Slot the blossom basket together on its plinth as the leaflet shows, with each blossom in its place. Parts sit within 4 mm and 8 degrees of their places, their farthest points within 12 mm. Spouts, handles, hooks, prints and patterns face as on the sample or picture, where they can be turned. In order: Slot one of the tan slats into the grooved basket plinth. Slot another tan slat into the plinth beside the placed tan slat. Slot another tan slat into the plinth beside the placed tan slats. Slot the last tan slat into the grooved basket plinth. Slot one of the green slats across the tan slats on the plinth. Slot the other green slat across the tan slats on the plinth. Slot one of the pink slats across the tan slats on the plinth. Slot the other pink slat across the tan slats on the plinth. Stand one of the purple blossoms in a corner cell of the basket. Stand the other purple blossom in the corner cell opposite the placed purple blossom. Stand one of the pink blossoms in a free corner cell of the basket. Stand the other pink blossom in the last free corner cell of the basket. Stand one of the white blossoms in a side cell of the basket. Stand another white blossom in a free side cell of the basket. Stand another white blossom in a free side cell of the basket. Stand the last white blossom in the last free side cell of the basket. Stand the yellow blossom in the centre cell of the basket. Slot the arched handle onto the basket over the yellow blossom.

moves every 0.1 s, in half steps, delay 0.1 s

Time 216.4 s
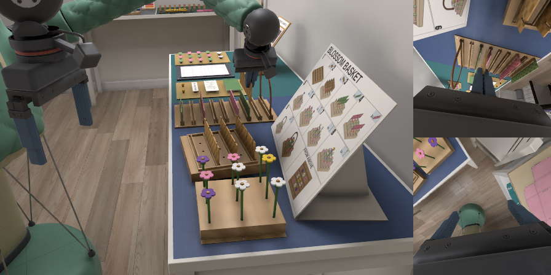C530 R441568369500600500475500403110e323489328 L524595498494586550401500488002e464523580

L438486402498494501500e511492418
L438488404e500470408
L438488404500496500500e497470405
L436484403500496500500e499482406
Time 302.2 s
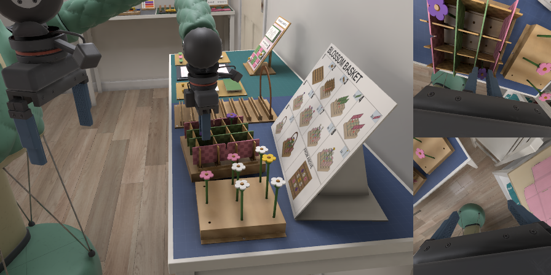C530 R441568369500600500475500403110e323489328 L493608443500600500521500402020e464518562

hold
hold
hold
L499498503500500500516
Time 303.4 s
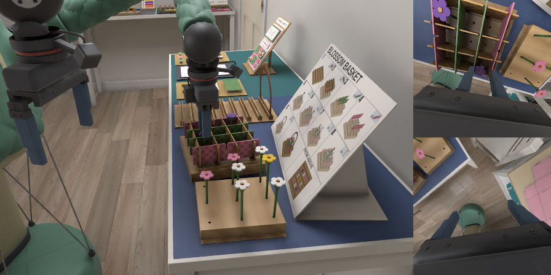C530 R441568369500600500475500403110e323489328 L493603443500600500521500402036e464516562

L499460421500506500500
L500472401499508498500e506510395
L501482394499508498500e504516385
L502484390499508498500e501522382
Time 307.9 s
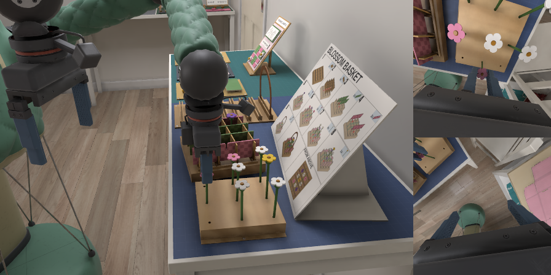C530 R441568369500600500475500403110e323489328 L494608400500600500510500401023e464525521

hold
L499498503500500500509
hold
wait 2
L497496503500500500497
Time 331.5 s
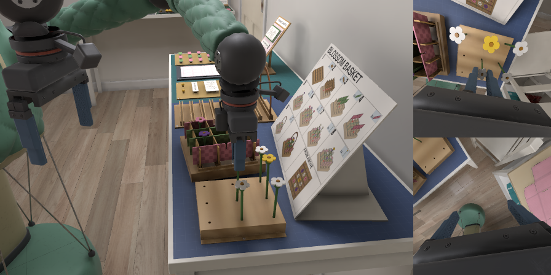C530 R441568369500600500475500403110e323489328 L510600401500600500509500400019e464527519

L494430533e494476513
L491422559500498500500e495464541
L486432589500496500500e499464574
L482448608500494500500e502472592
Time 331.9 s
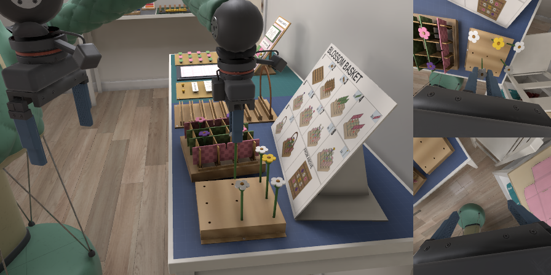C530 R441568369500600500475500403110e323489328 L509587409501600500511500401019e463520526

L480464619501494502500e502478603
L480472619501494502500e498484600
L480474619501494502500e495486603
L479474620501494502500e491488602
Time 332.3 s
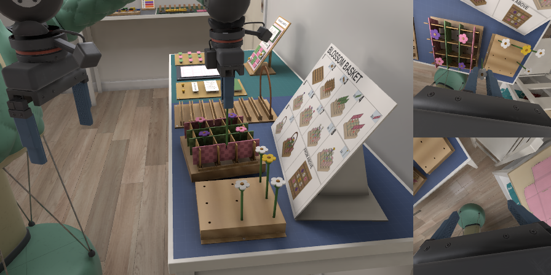C530 R441568369500600500475500403110e323489328 L505580432500600499515499401019e462512548

L479476622501494502500e487492604
L480486619500494500500e486500600
L483508610502494499500e488510591
L485528594e494518573
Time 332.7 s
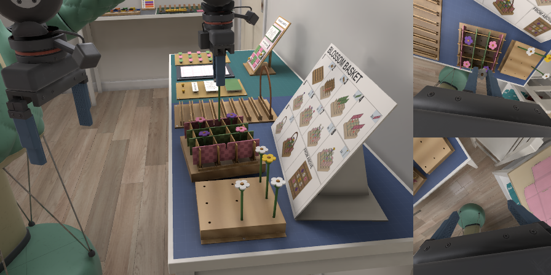C530 R441568369500600500475500403110e323490328 L502577456501600499519499402019e458508572

L489554558501498502500e505530541
L494566528e514534514
L498556507
L499530503
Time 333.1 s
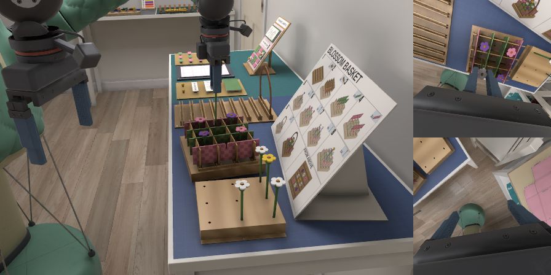C530 R441568369500600500475500403110e323490328 L500588466500600500521500402019e457512584

hold
hold
hold
L499498503
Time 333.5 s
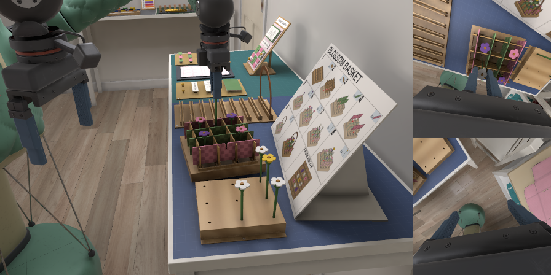C530 R441568369500600500475500403110e323490328 L500590466500600500521500402019e458514585

hold
hold
L498498501
L498498501
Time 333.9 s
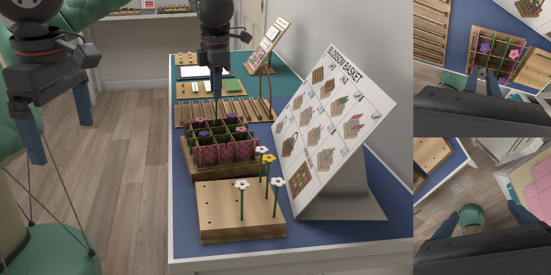C530 R441568369500600500475500403110e323490328 L500591466500600500521500402019e458514585

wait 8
L497496503
hold
hold
hold
L499508503
L500520504
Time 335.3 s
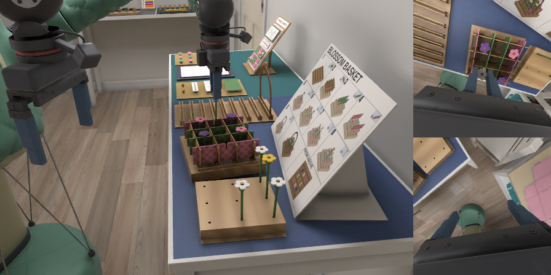C530 R441568369500600500475500403110e323490328 L500590466500600500521500402019e458514584

L498532505500498500500
L498534505
L499528503
L499520503e509512486
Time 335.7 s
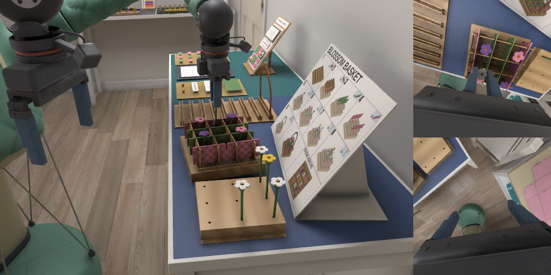C530 R441568369500600500475500403110e323490328 L500597467500600500521500402019e460517585

L498520501
L498520501
L499520503
L499518503
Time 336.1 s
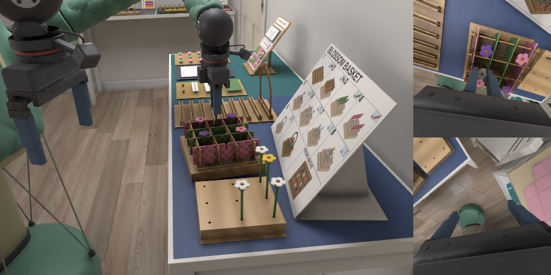C530 R441568369500600500475500403110e323490328 L500602466500600500521500402019e460518584

L499510503
hold
hold
L497496503500500500517
hold
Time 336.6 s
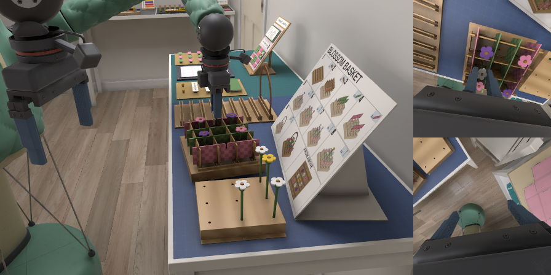C530 R441568369500600500475500403110e323490328 L500604467500600500521500402019e461519584

hold
hold
L498496501
L498482501
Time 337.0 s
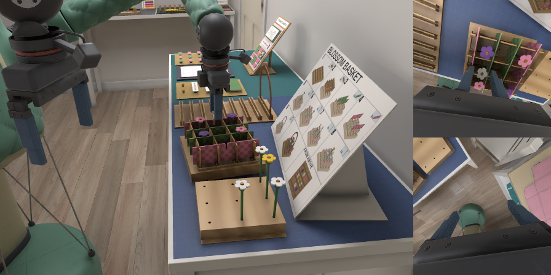C530 R441568369500600500475500403110e323490328 L500604467500600500521500402036e461519584

L499468496
L502456473500502500500e503488464
L507454446e509488436
L512462416500504500500e517494407
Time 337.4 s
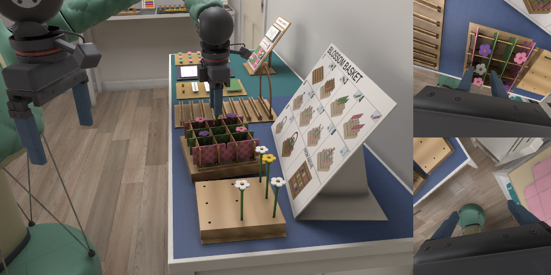C530 R441568369500600500475500403110e323490328 L500599465500600500521500402036e461517582

L514476400500504500500e521506395
L514486393499506498500e522512386
L512488390e518516381
L514488393499504498500e514520383
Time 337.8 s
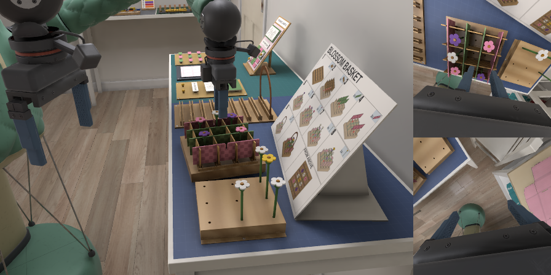C530 R441568369500600500475500403110e323490328 L503594445500600500518500402036e463516563

L514490393500504500500e511526380
L515490391500506500500e506528373
L514492389e501532371
L513492392497504499500e496536375
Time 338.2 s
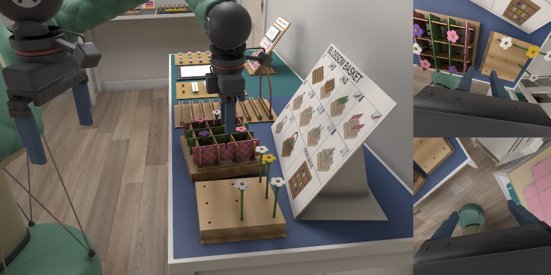C530 R441568369500600500475500403110e323489328 L506592422499600501515501401036e464518540

L513492392497506499500e491540373
L515498395e487546370
L512506401499504498500e484552371
L508518422e484552394
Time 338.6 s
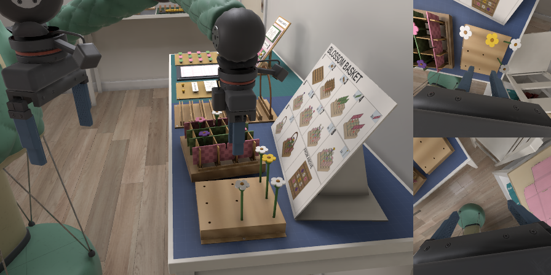C530 R441568369500600500475500403110e323489328 L509592399499600500512500401036e462524517

L505530447499504498500e489552418
L505526479
L502520495
hold
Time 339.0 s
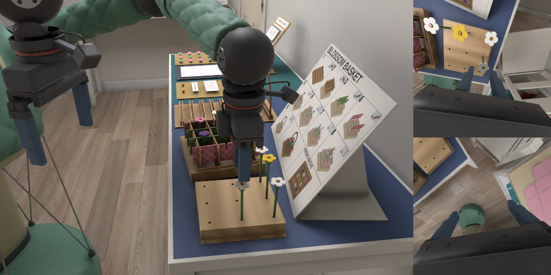C530 R441568369500600500475500403110e323489328 L511597386500600500509500400036e460530503

L497500503
hold
hold
L498510501
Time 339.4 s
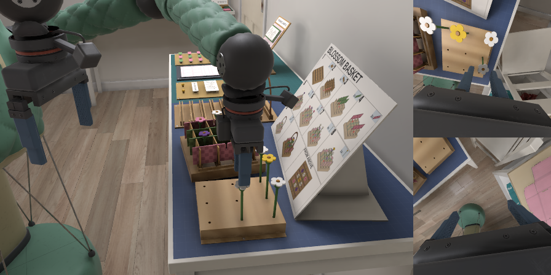C530 R441568369500600500475500403110e323489328 L511598386500600500509500400036e460531503

L498522501
L498528501
L499522503
L497514503
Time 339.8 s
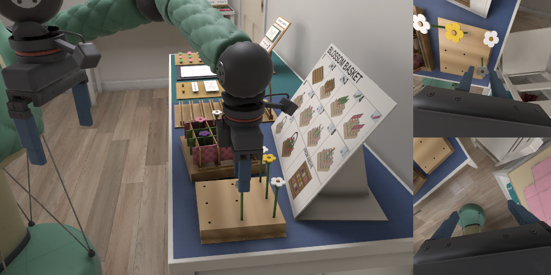C530 R441568369500600500475500403110e323489328 L511602386500600500509500400036e461533503

hold
hold
L499494503500498500497
hold
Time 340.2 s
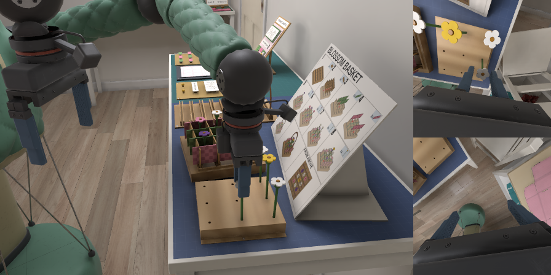C530 R441568369500600500475500403110e323489328 L511604386500600500509500400036e461534503

L499496503500500500500
L499498503500502500497
hold
L499496503499500498497
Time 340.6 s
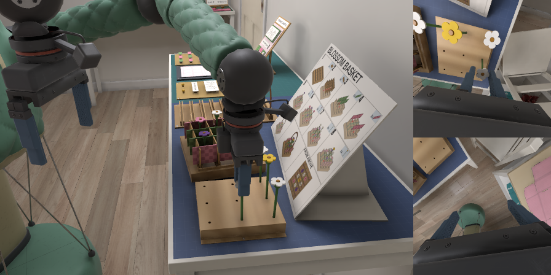C530 R441568369500600500475500403110e323489328 L511604386500600500510500400031e461534503

L497496503
L497496503500500500497
hold
hold
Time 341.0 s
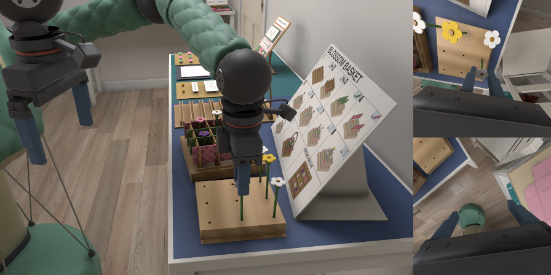C530 R441568369500600500475500403110e323489328 L511604386500600500509500400027e461534503

hold
L499496503500500500497
L499496503500500500496
L499496503500500500508
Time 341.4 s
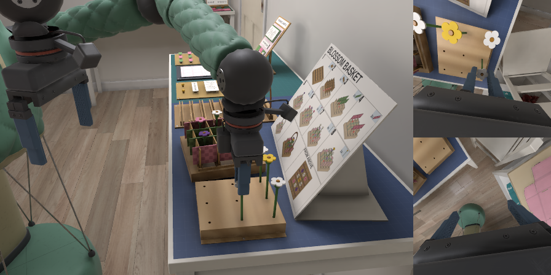C530 R441568369500600500475500403110e323489328 L511604386500600500509500400024e461534503

hold
L497498503498500501508
hold
hold
hold
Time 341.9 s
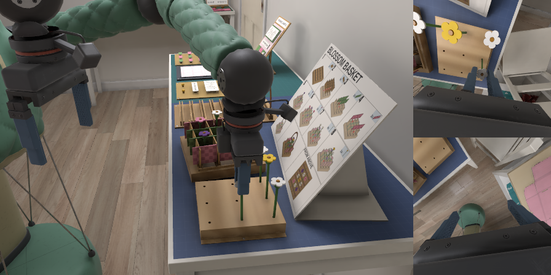C530 R441568369500600500475500403110e323489328 L511604386499600500509500400023e461534503

hold
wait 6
L499482503e491504478
L499468503
L497452503
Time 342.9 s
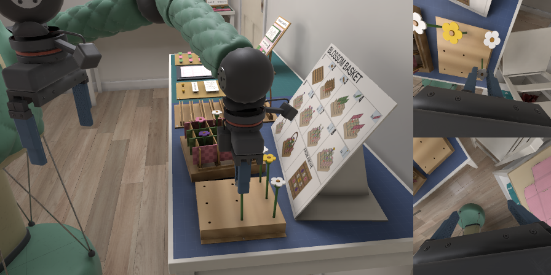C530 R441568369500600500475500403110e323489328 L511603386499600500509500400022e461534503

L496446512
L500438539499498498500
L502436570500496500500e507468551
L502440598500494500500e512464575
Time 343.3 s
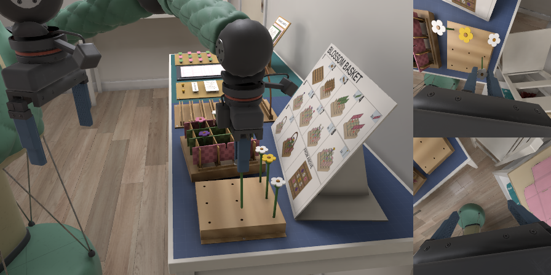C530 R441568369500600500475500403110e323489328 L511592391500600500510500401022e460528506

L500446610e512468585
L500456614500496500500e513476592
L501460611501494502500e509480589
L502460613501494502500e505480590
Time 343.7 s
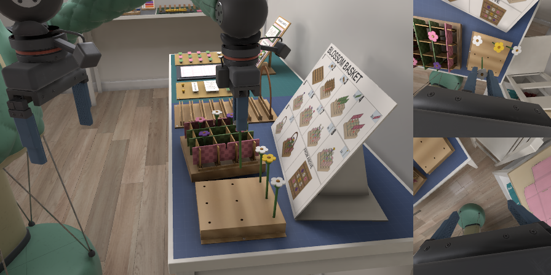C530 R441568369500600500475500403110e323489328 L511582412501600499513499401022e462518527

L502462613501494502500e500482588
L501460611
L500462614500496500500
L500474614500494500500e494494588
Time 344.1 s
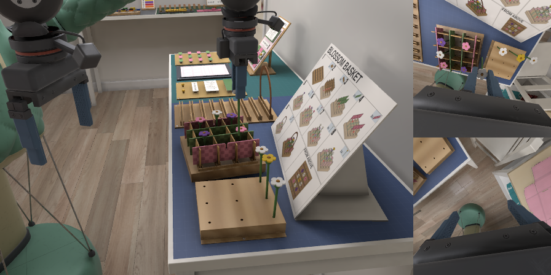C530 R441568369500600500475500403110e323489328 L512575435500600500517500401022e462512549

L500492610e494500582
L501524590501496502500
L501554568
L500576539502498499500
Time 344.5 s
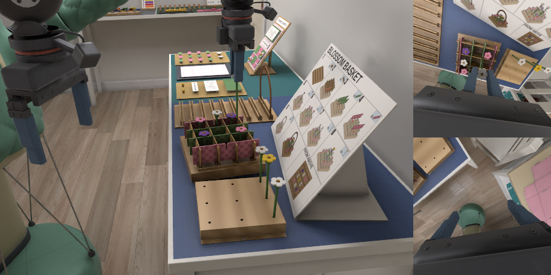C530 R441568369500600500475500403110e323490328 L513576455500600499520499402022e460511569

L498572518e516534502
L497552503e513524490
L496526501e510518487
L497508503
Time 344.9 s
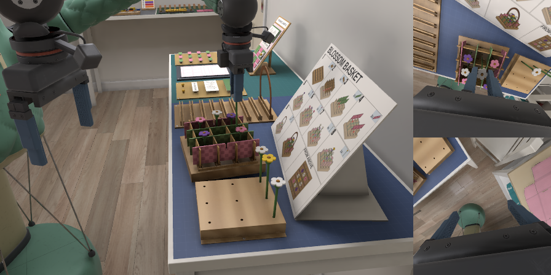C530 R441568369500600500475500403110e323490328 L513590458500600500521500402022e462516574

L500500504
hold
hold
hold
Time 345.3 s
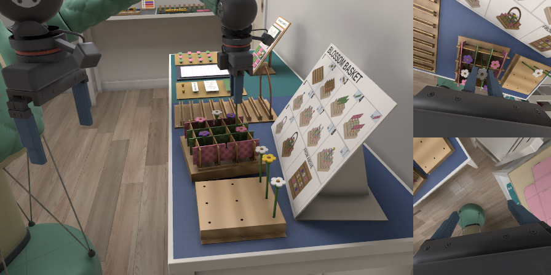C530 R441568369500600500475500403110e323490328 L513590458500600500521500402022e462517574

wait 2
L496508501
L496520501
L496532501
L499532503
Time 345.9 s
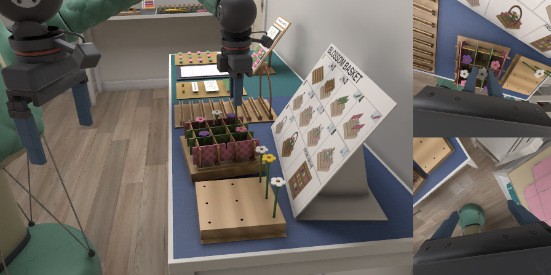C530 R441568369500600500475500403110e323490328 L513593458500600500521500402022e463518574

L497528503
L496520501e509514486
L496518501e509514486
L498520501e509516486
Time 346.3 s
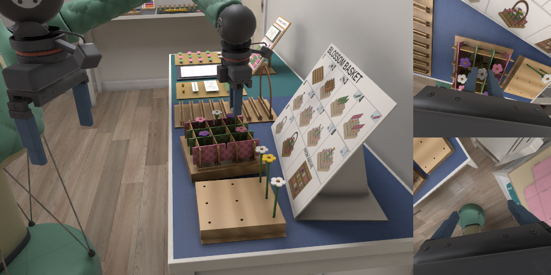C530 R441568369500600500475500403110e323490328 L513599458500600500521500402022e464520574

L499522503
L501518502
L500510504
hold
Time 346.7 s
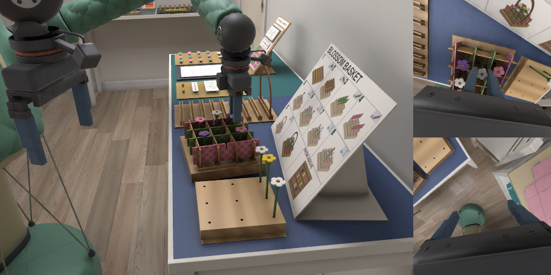C530 R441568369500600500475500403110e323490328 L512603458500600500521500402022e465522573

hold
hold
L498498501500500500514
hold
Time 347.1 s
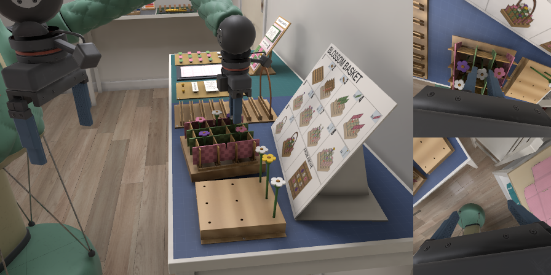C530 R441568369500600500475500403110e323490328 L513604458500600500521500402023e465522573

hold
hold
L499488503
L499472503
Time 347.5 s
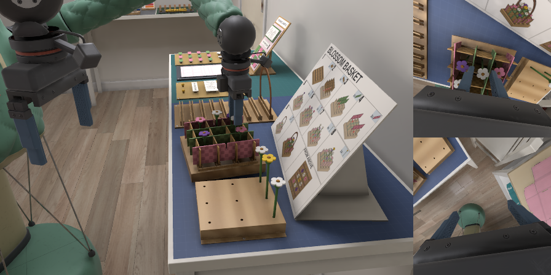C530 R441568369500600500475500403110e323490328 L513604458500600500521500402036e465522573

L503458490
L508448467500502500500e503492454
L517452440500506500503e509496425
L523466416500508500500e514508400
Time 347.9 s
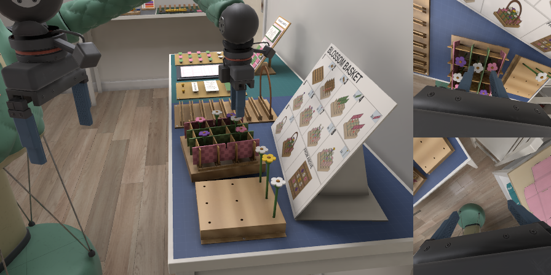C530 R441568369500600500475500403110e323490328 L514596454500600500520500402036e464520570

L528480403500508500500e515520386
L529486398500508500500e513526379
L528486401497508499497e511528380
L527492405497508499500e507534381
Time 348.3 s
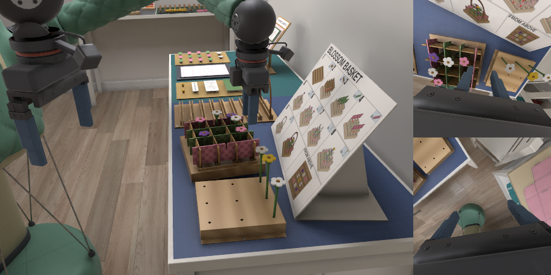C530 R441568369500600500475500403110e323490328 L520592433499600500514501401039e466521550

L521508423499508498496e506540395
L514526447e506542422
L507532474e507538452
L504526494e506530472
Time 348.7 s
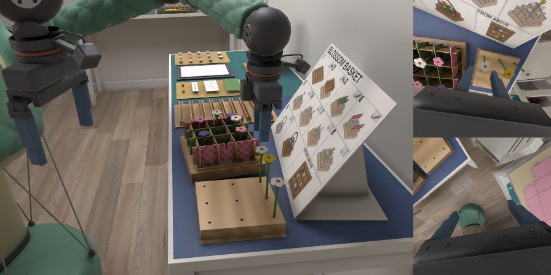C530 R441568369500600500475500403110e323489328 L524595419500600500510500401035e466526533

L499512503500500500503
L497502503
hold
hold
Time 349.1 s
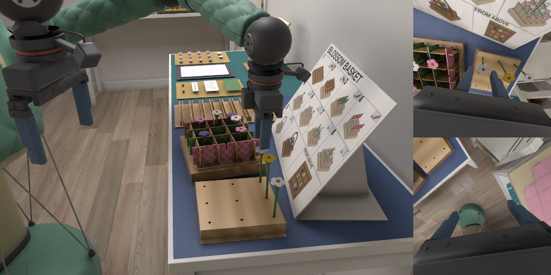C530 R441568369500600500475500403110e323489328 L524598418500600500510500400038e467528531

hold
hold
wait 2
L498508501
L498522501
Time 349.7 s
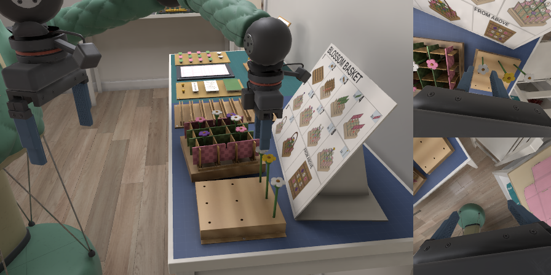C530 R441568369500600500475500403110e323489328 L524598418500600500510500400038e467528531

L498528501
L499522503
L499510503
hold
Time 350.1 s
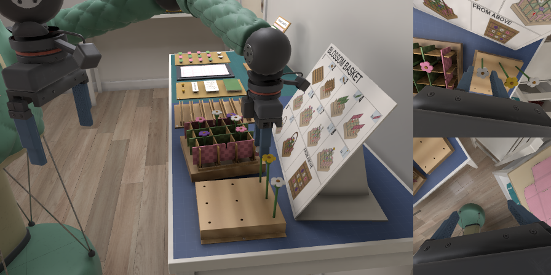C530 R441568369500600500475500403110e323490328 L524604418500600500510500400038e468531531

hold
L497496503500500500497
L499498503500500500496
L499498503
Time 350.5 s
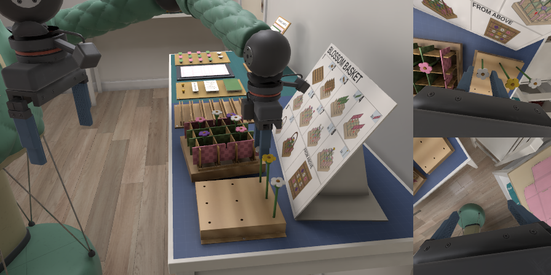C530 R441568369500600500475500403110e323490328 L524604418500600500510500401038e468531531

L498496501497500499497
hold
L499496503500500500497
hold
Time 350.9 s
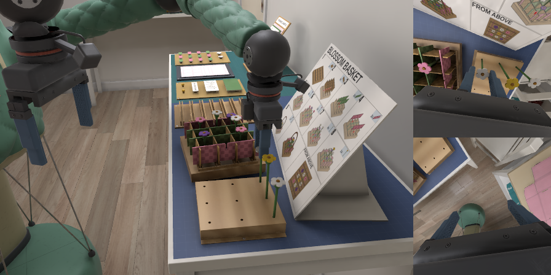C530 R441568369500600500475500403110e323490328 L524604418500600499510499401032e468531531

L497498503500500500497
hold
hold
L499496503500500500497
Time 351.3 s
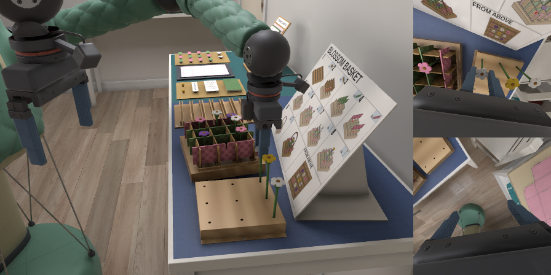C530 R441568369500600500475500403110e323490328 L524604418500600500510500401026e468531531

hold
hold
hold
hold
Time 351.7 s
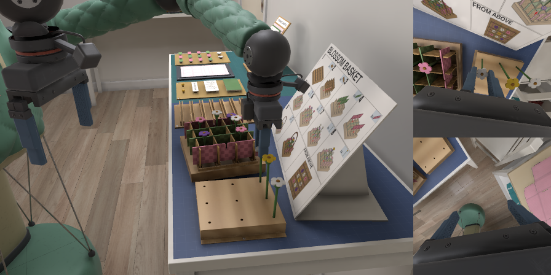C530 R441568369500600500475500403110e323490328 L524604418500600500510500401024e468531531

hold
hold
L499498503500500500497
L499498503500500500496
L499498503500500500509
L499498503500500500497
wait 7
L497484503
